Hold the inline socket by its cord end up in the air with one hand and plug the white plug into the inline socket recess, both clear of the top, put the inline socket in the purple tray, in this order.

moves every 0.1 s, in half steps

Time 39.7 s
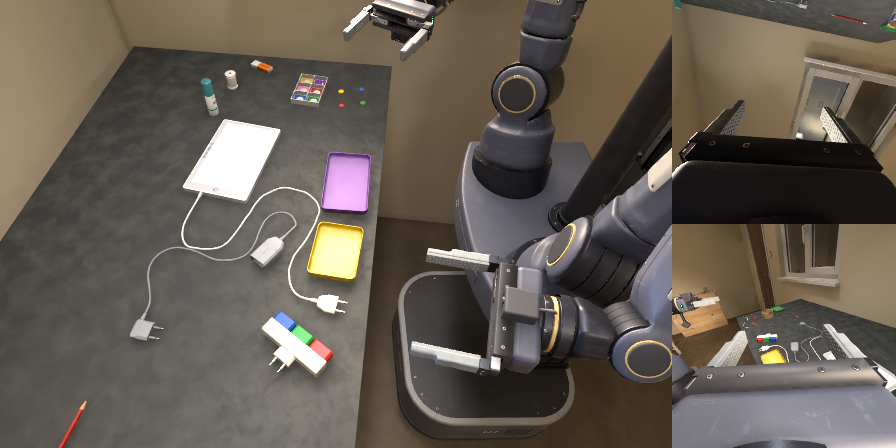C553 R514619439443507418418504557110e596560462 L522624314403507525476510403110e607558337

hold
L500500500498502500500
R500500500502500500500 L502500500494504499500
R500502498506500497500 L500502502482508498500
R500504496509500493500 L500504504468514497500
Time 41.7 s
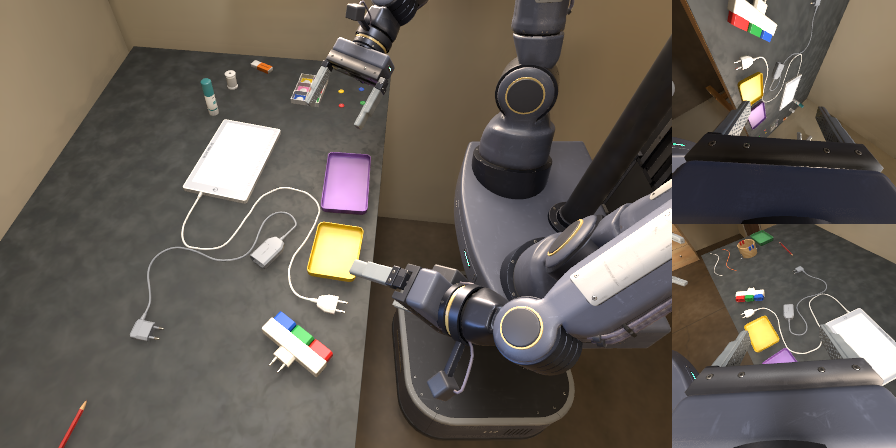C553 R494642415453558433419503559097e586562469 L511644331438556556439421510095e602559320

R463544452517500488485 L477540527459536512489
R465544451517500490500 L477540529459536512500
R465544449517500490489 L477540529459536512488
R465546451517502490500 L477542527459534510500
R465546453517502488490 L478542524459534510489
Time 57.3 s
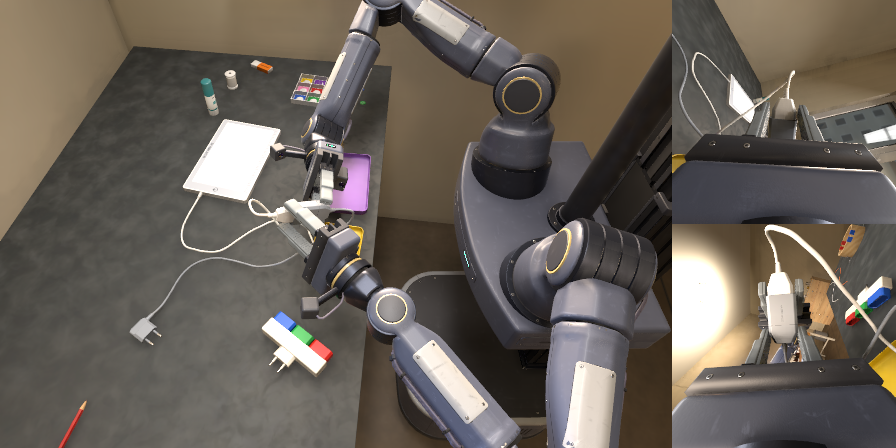C553 R491652369502482402471594482039e522619484 L477647364432493573528405516040e564658259

L479490492
L475488489500500500509
L483490492502500500484
L494494497
L500498500500500500500
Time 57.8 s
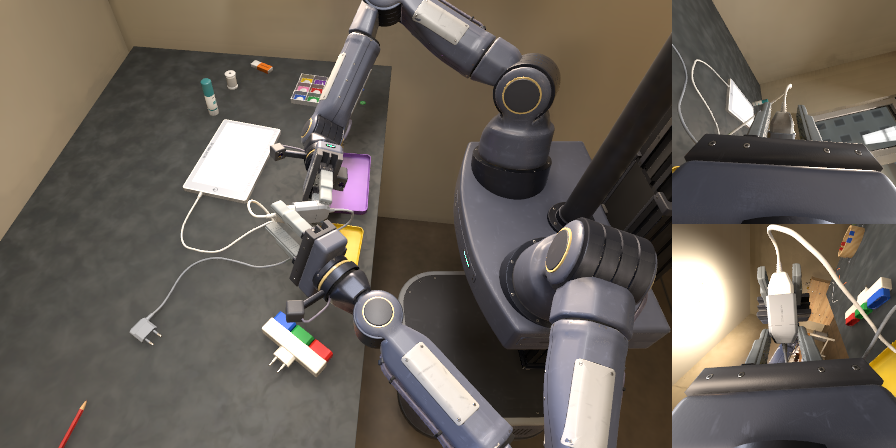C553 R491652368502482402471594483039e522619483 L472645362432492573527405516036e562656260

hold
L502498502
hold
L506500503
L513502505500500500494
L521506510
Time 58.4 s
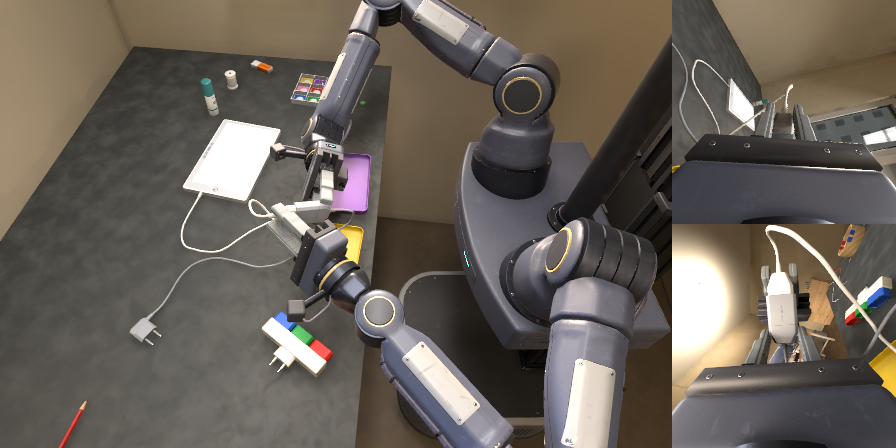C553 R492652369502482402471594482039e522619484 L473645363432493573527405516026e562656259

L527508513
L532508515
L534508517
L534508519
L528508517
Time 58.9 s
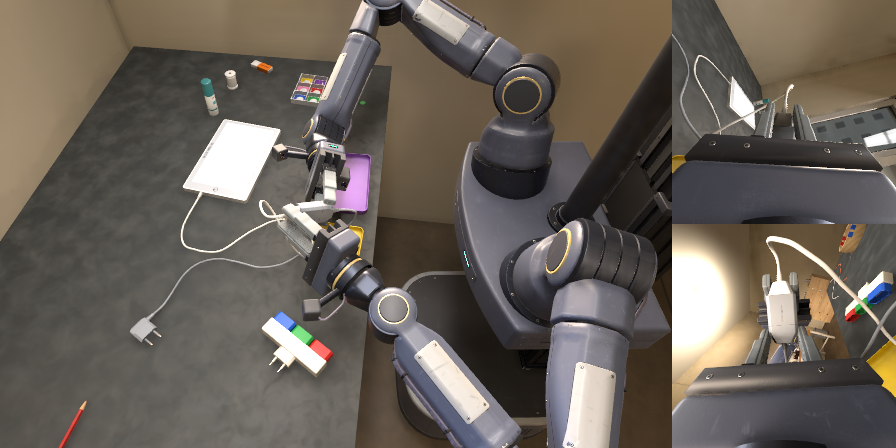C553 R493653369504483402472594482039e523619484 L477647363430492571527405516026e564660259

L526506519498508500500
hold
L524504518
hold
hold
L507498509
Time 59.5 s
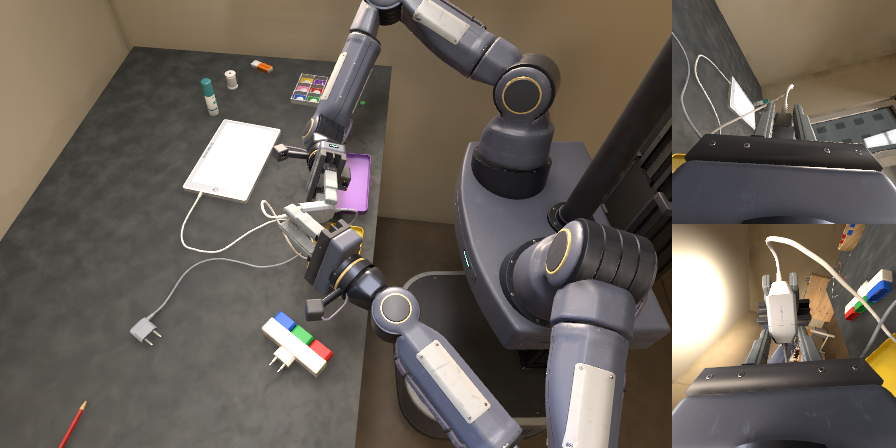C553 R493653369504483402472594483039e523619484 L477647364430492570527405516026e564660260

L494492505498510500518
L496494502
L502498504
hold
hold
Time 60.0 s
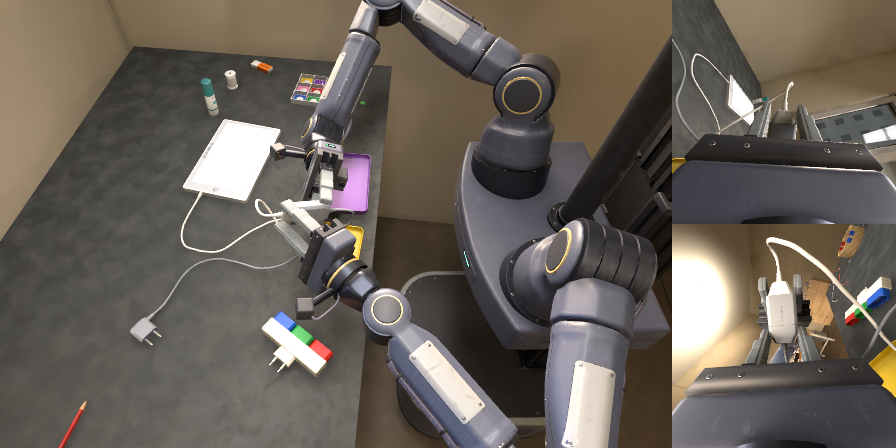C553 R491652369502482402471594483039e522619484 L475646364432492573528405516044e563658259

hold
L504498498
L505496491
L510494483
R504498502500500502500 L529490465
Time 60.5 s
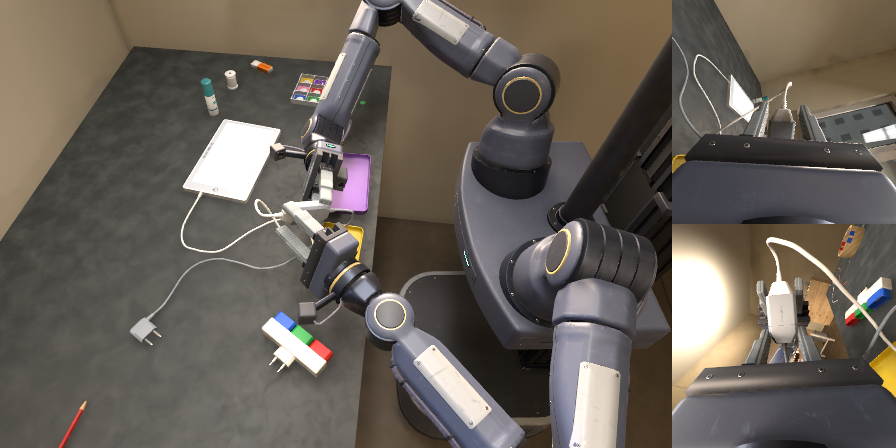C553 R491652369502482402471594483039e522619483 L477646361432493573528405516044e565657258

R504498502502498504500 L549486449
R504500502507494511500 L562484439
R507504505512488519500 L566486439
R509508513519484526500 L559490448
R510510521521482532500 L542494463
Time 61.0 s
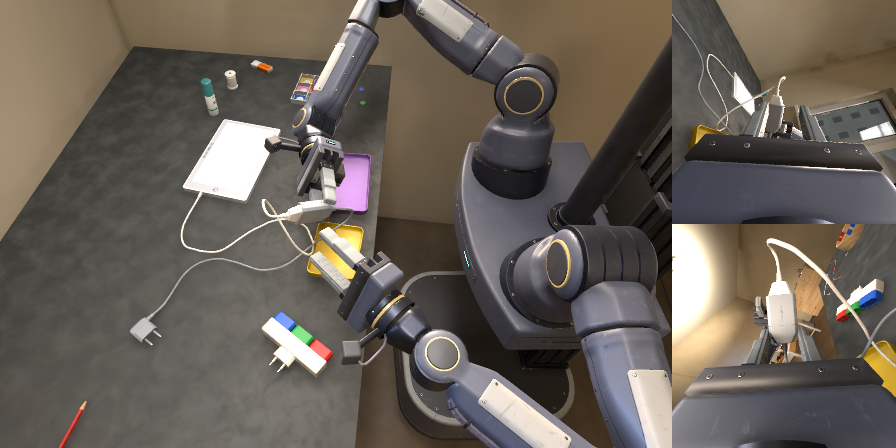C553 R493653370513495401458590490039e523613481 L492643346432493573527405516044e590652253

R513514531526478536500 L526496477
R514518541526478538500 L513498489
R515520549526478538500 L506498497
R516522557526476538500
R516524563528476537500
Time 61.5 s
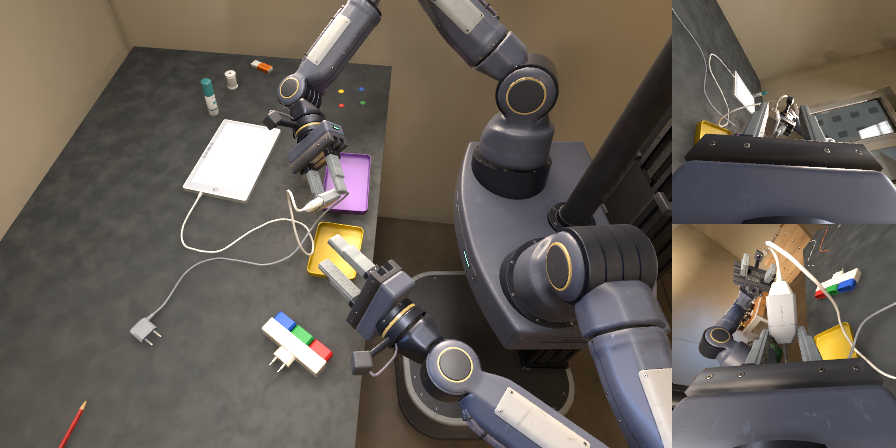C553 R496659383530526408431572498039e528600478 L494643344432493573528405516044e596651253

R517526569528476537500
R517528571526476538500
R518530575526476540500
R518530575526478538500e533468507
R516532575526478538500 L502498500
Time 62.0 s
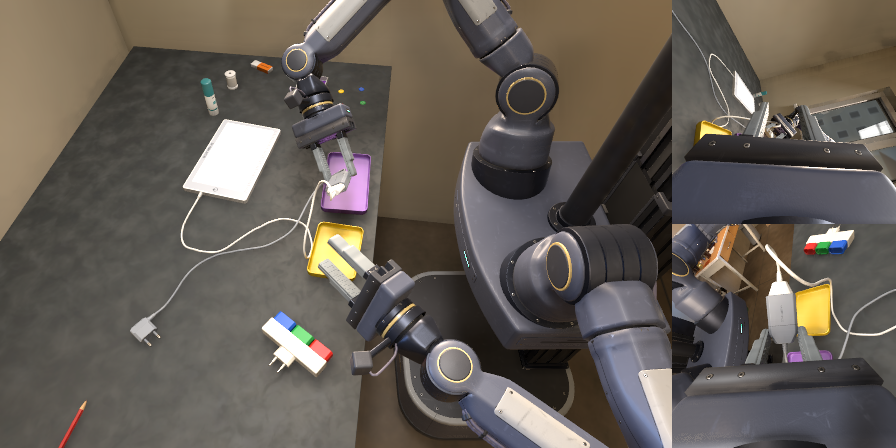C553 R500667402532558425411544496039e536589478 L494643344433492573528405516044e596651254

R512532575526476538500
R511532571528476537500
R511532569528478537500
R509532563526478540500
R506530556526478536500
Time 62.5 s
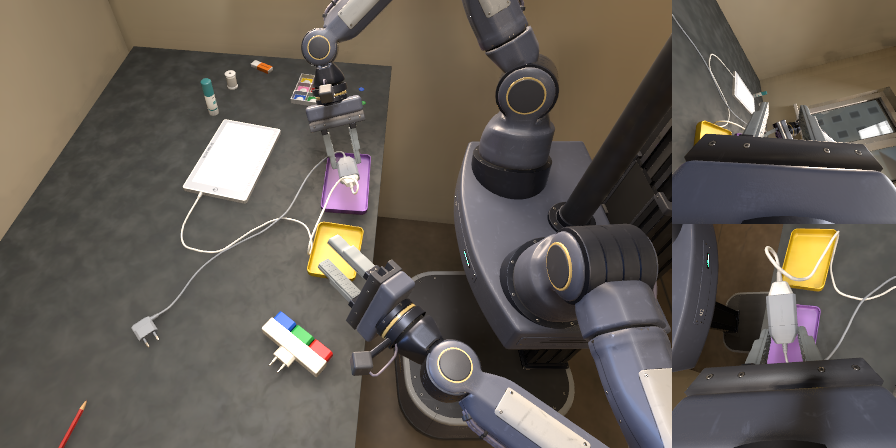C553 R503676420521583449402514483039e546581478 L494643344432493573528405516044e596651253

R505530552526480534500
R504530542519486526500
R505530534512490517500
R504522520505494508500
R503514508
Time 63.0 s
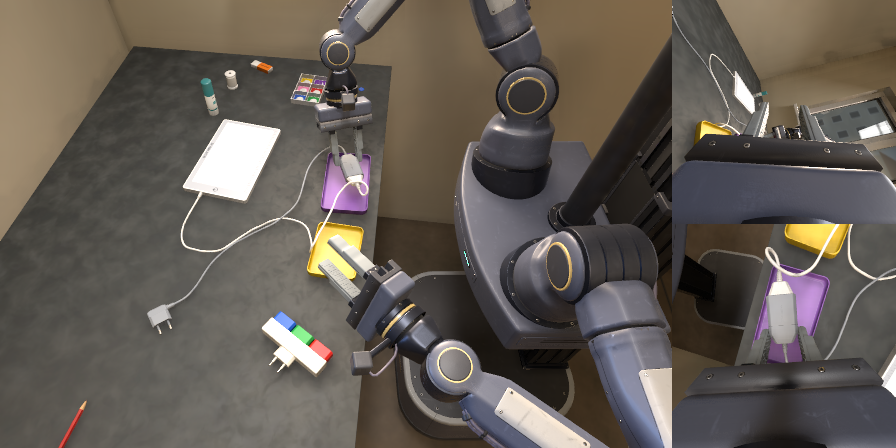C553 R504683428511592461404500473039e550577477 L494643344432493573528405516044e596651253

hold
R502500502
hold
hold
R502508500
R504516500500502500500
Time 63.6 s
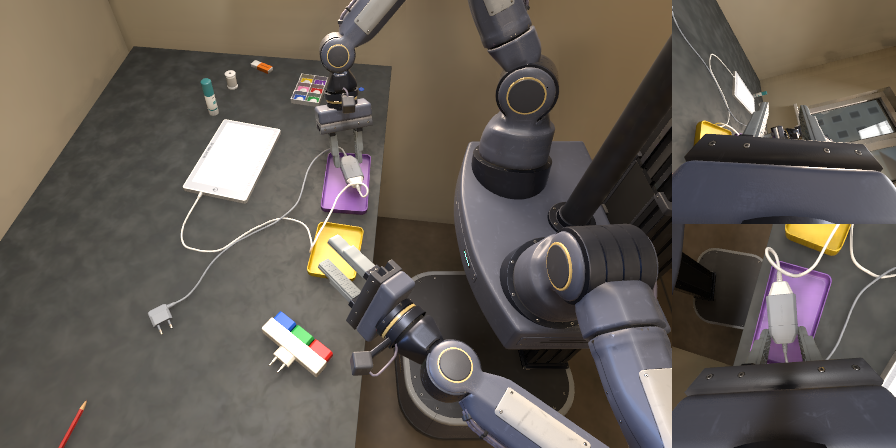C553 R504685428511592461404500474039e549578477 L494643344432493573528405516044e596651253

R504526500
R504532500
R502530500e483520508
R502522502e487516507
R502512502e492508505
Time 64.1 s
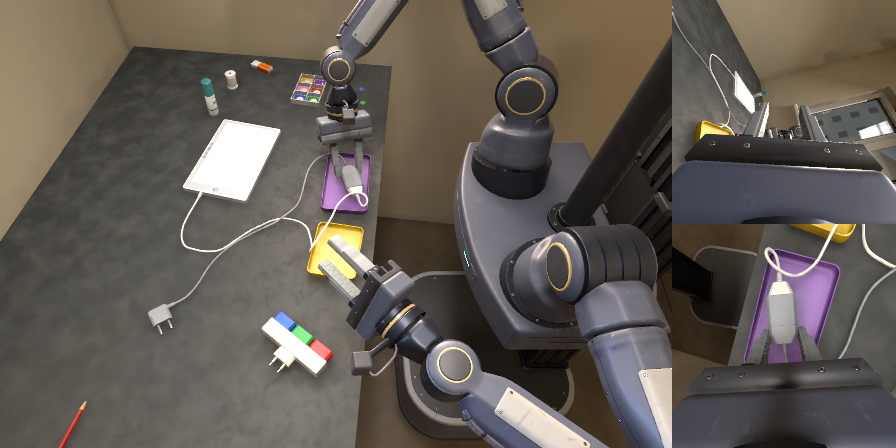C553 R504692428511592461403500474039e545582478 L494643344432493573528405516044e596651253

R502504500
R502502500
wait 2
R502498502500500500510
R502498502500500500509
hold
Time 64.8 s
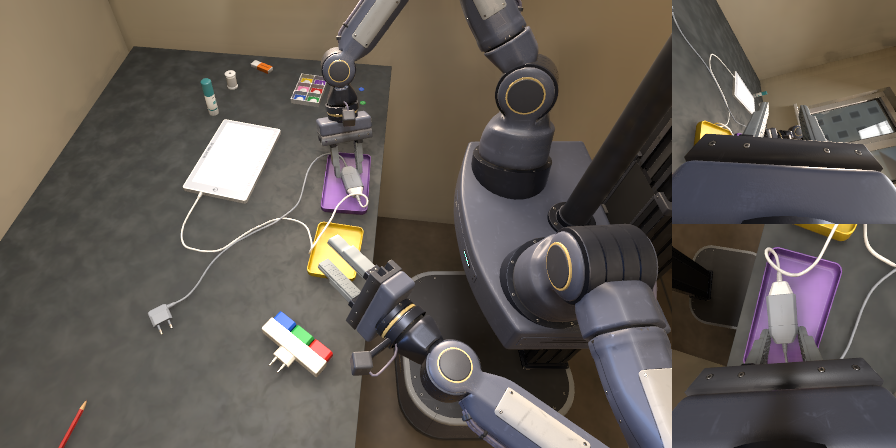C553 R504693428511591461403500474041e545582479 L494643344432493573528405516044e596651253

R502500500
hold
hold
R500494500
R500488500
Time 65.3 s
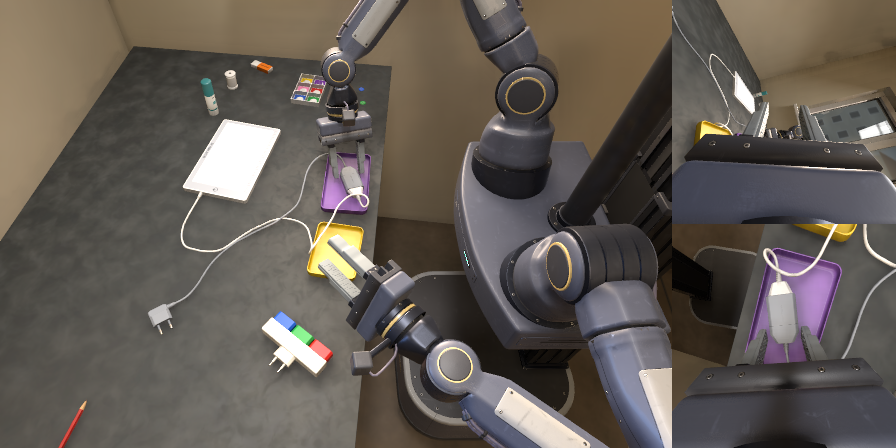C553 R504692428511592461403500474048e545582479 L494643344432493573528405516044e596651253

R500470502
R501446506
R499426512
R498416518
R494414523
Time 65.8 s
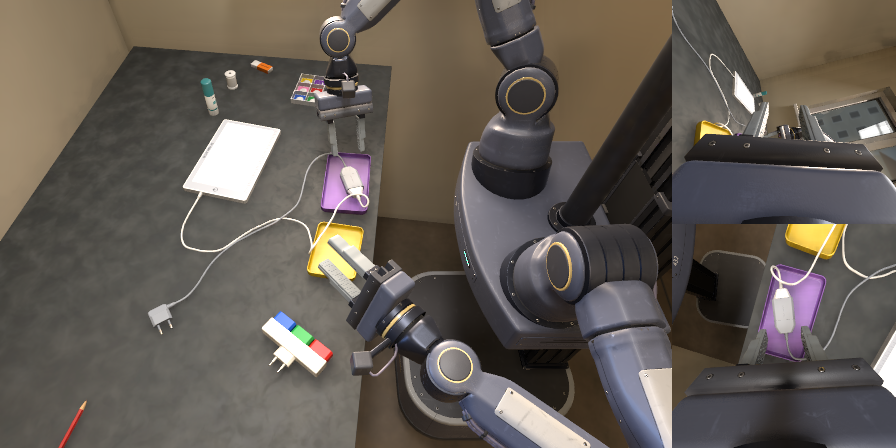C553 R503675431510592461403500474048e554575477 L494643344433492573528405516044e596651253

R494422525500500500500
R496440522
R499464514
R499484508
hold
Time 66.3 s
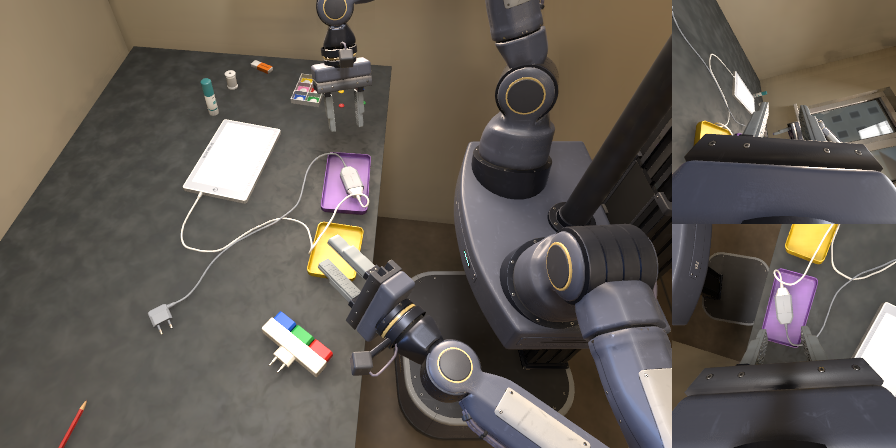C553 R502664435511592461403500474048e561571476 L494643344432493573528405516044e596651253

hold
hold
R502498500
hold
hold
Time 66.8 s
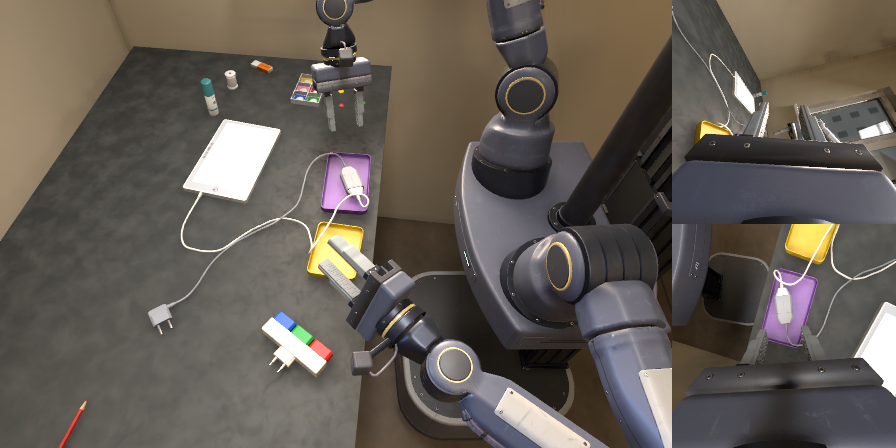C553 R502664435511592461403500474048e561571476 L494643344432493573528405516044e596651253

hold
hold
hold
hold
hold
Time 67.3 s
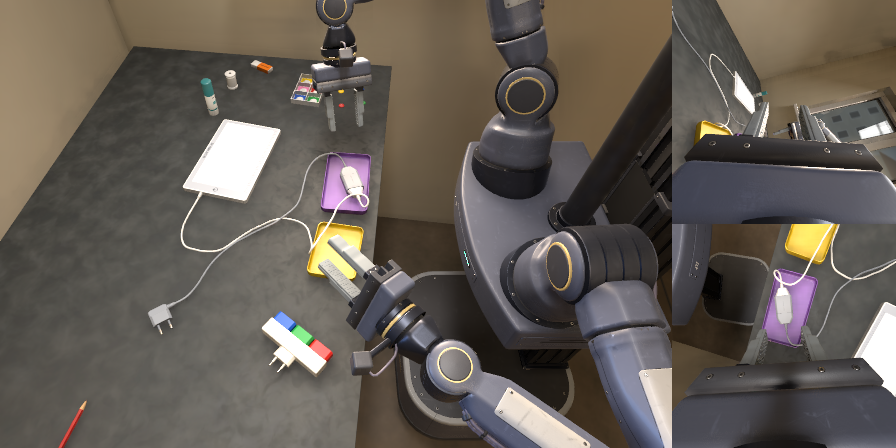C553 R502664435511592461403500474048e561571476 L494643344432493573528405516044e596651253

done
